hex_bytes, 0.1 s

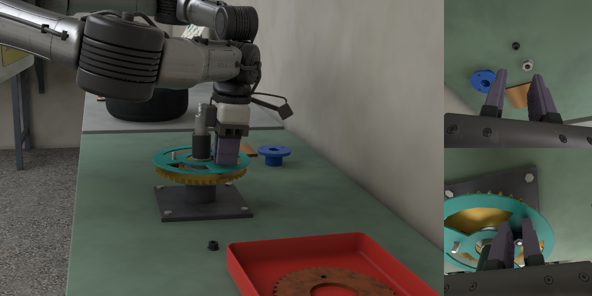R 15 309 1062, -7 100 -1, 19 0 -98, 14. L 33 256 1288, 0 100 0, -95 0 32, 30. Base. Camera 418, 1 27 96, 100 -3 0

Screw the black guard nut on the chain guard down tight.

80C8057FF80B7F486FECC800800800800800800AF0800800800
